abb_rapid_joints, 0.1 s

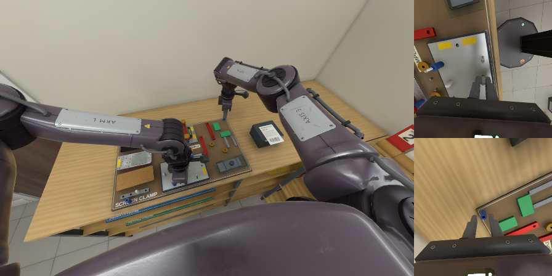R joints 91 14 -130 31 -67 33 46, 660 -281 60, 0 0 -100, -93 37 0, 27. L joints 101 12 -116 112 -64 1 84, 355 12 60, 0 0 -100, -97 25 0, 11. Torso joints 774. Base. Camera 128 -21 625, 57 -16 -81, -27 -96 0
T_ROB_R: MoveAbsJ [90.7,13.6,-129.7,31.1,-67.2,33.3,46.2], vmax, fine, tool0;
T_ROB_R: g_MoveTo 27.0;
T_ROB_L: MoveAbsJ [100.5,11.8,-116.1,112.3,-64.2,0.6,83.6], vmax, fine, tool0;
T_ROB_L: g_MoveTo 10.9;
Set_torso [773.5];
Set_base [0.0,0.0,0.0];

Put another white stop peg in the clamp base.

T_ROB_R: MoveAbsJ [90.7,13.8,-129.5,31.4,-67.3,33.1,46.3], vmax, fine, tool0;
T_ROB_L: g_MoveTo 0.0;
